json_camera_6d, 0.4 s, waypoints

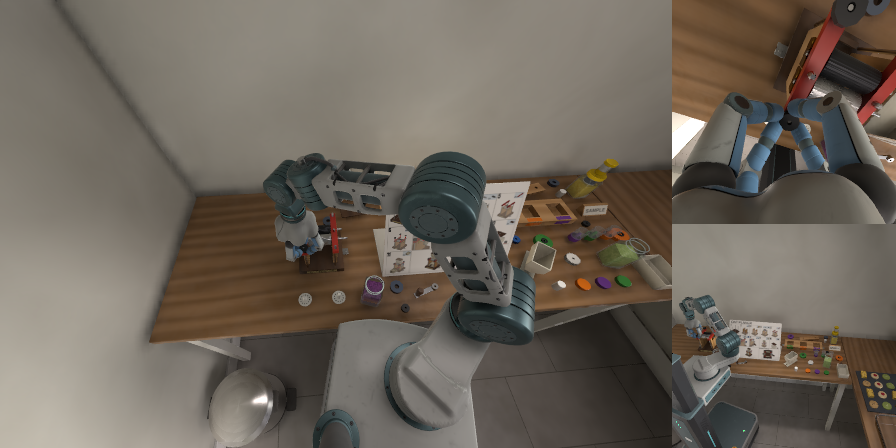R -101 67 695, -1 57 82, 95 26 -16, 21, tips 0 -14 154, 20 0 157, 0 26 159, -16 0 154. Base. Head 10 55. Camera 767, 0 -57 -82
{"arm": {"position": [-0.101, 0.067, 0.695], "rotation": [0.301, -0.784, 0.543, 0.954, 0.255, -0.160], "gripper": 0.021, "thumb": [0.000, -0.014, 0.154], "index": [0.020, 0.000, 0.157], "middle": [0.000, 0.026, 0.159], "ring": [-0.016, 0.000, 0.154]}, "base": [0.000, 0.000, 0.000], "head": [0.175, 0.961]}

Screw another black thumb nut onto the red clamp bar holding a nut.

{"arm": {"position": [-0.094, 0.067, 0.695], "rotation": [-0.219, -0.802, 0.556, 0.976, -0.181, 0.124], "gripper": 0.030, "thumb": [0.000, -0.019, 0.154], "index": [0.025, 0.000, 0.157], "middle": [0.000, 0.030, 0.159], "ring": [-0.021, 0.000, 0.155]}, "base": [0.000, 0.000, 0.001], "head": [0.176, 0.961]}
